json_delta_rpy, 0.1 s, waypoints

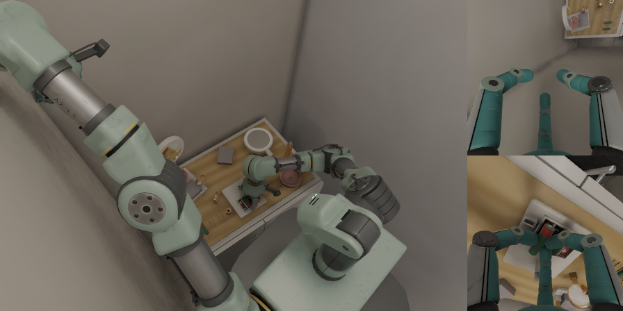R 387 -186 45, 0 1 -100, 17 98 1, 8, tips 0 -20 132, 7 5 132, -7 5 133. L 584 154 772, 41 -20 -89, -89 -30 -34, 40, tips 0 28 147, 24 -14 146, -24 -14 147. Base. Camera 36 236 1265, 38 -35 -86, -69 -72 -2

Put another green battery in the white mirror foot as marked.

{"right": {"position": {"x": 3.7, "y": 0.8, "z": -12.4}, "grip": 0.00, "thumb": {"thumb_x": 0.0, "thumb_y": 5.0, "thumb_z": -2.3}, "index": {"index_x": -4.9, "index_y": -3.7, "index_z": -4.3}, "middle": {"middle_x": 5.1, "middle_y": -3.6, "middle_z": -4.3}}, "left": {"position": {"x": 0.2, "y": -0.3, "z": -0.4}, "rotation": {"roll": -0.3, "pitch": 0.2, "yaw": 0.0}, "index": {"index_x": 0.3, "index_y": -0.1, "index_z": 0.1}, "middle": {"middle_x": -0.3, "middle_y": 0.0, "middle_z": -0.4}}, "base": {"forward": 0.2, "left": 0.2, "turn_left": 0.0}}
